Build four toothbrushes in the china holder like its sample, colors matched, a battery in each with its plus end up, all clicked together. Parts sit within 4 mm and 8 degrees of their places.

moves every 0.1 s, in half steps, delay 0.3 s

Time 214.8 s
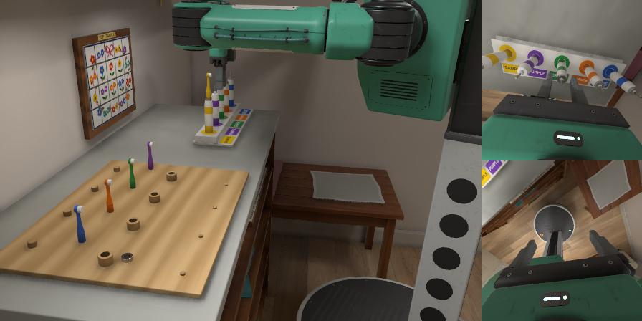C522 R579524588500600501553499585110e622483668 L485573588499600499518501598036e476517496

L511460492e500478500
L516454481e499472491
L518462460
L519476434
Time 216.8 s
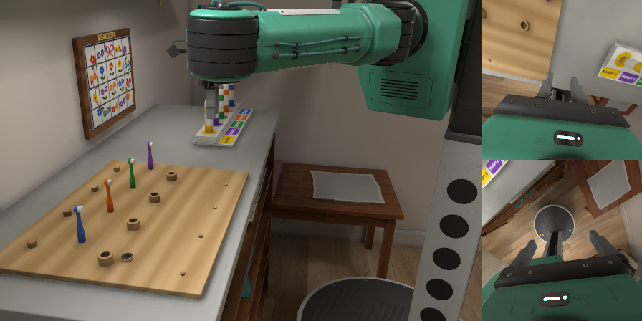C522 R579524588500600501553499585110e622483668 L483572494500600500509500600036e500517402

L479516382497494500500
L475514383498494501500
L475514383e580498454
L473514381498496501500e575500463
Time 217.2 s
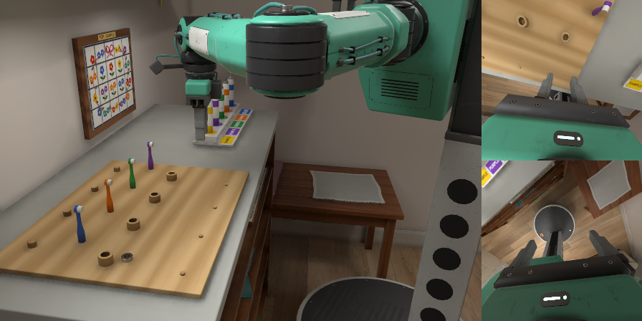C522 R579524588500600501553499585110e622483668 L478576467500600500504500600036e521517385

L471514385e562502473
L468516385e552500480
L467516386e541500485
L465516387
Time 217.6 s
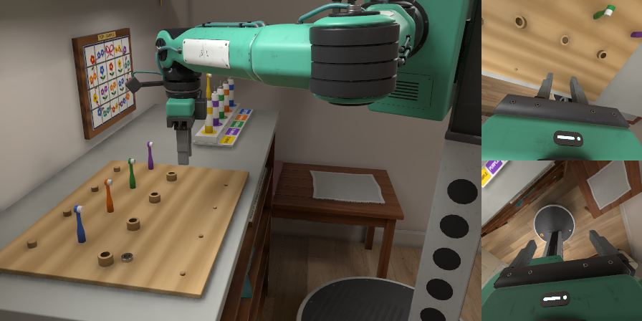C522 R579524588500600501553499585110e622483668 L472580441500600499501501600036e538516377

L464518388
L463520391
L467520403e502502499
L470522418e496506501
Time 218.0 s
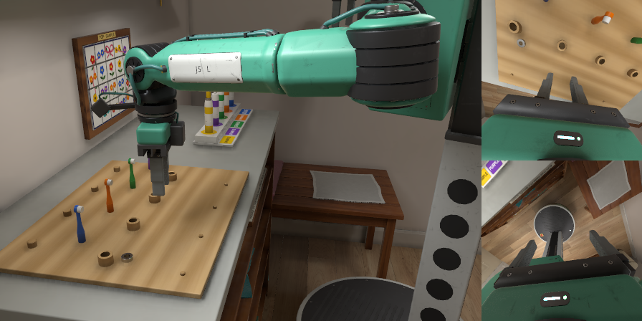C522 R579524588500600501553499585110e622483668 L464584416500600499501501600036e546516374

L477524440
L485526459
L493524480
L499520496
